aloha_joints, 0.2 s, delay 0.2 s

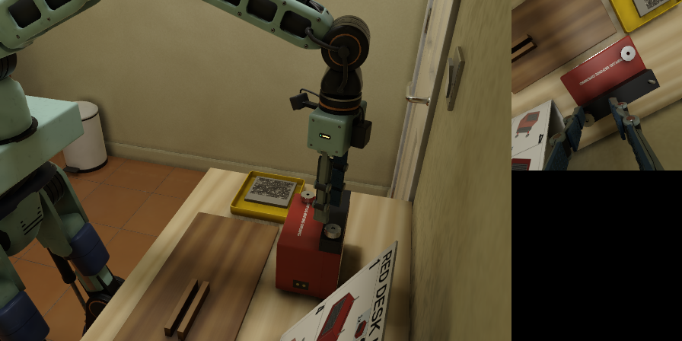R joints -3 56 0 55 0 68 17, 686 35 196, 0 0 -100, 25 97 0, 45. Torso joints 428. Base. Camera 745 -616 660, -24 81 -53, 96 29 0
[-0.055, 0.983, -0.005, 0.966, 0.007, 1.192, 0.305, 0.33, 0.428, 0.000, 0.000, 0.000]

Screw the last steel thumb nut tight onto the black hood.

[-0.015, 0.955, 0.144, 1.030, -0.126, 1.165, -0.358, 0.33, 0.428, 0.000, 0.000, 0.000]
